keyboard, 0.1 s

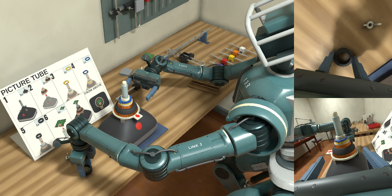R -55 833 1059, -47 9 -88, -88 0 47, 106. L -239 983 802, 0 100 0, 23 0 97, 49. Base. Camera 1759, -1 63 78, 100 1 0

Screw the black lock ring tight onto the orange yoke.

L> x10
